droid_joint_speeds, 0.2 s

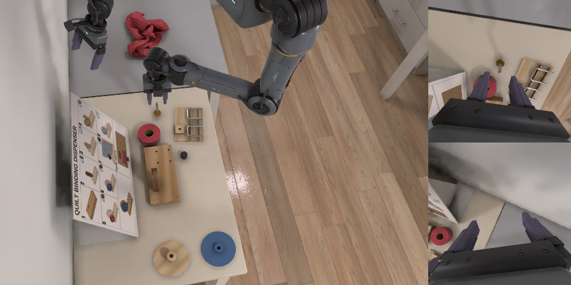R joints 79 57 -114 121 -48 -43 -51, 428 -261 232, 42 -2 -91, 19 -98 11, 94. L joints -2 3 -54 97 0 -92 118, 268 -54 115, 3 -2 -100, -90 43 -3, 43. Torso joints 711. Base. Camera 651 707 1299, -34 -37 -87, -83 55 9

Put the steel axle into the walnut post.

[0.00, 0.00, 0.00, 0.00, 0.00, 0.00, 0.00, 0.00, 0.03, -0.15, -0.01, -0.19, 0.09, -0.06, 0.09, 0.54, 0.000, 0.000, 0.000, 0.00]
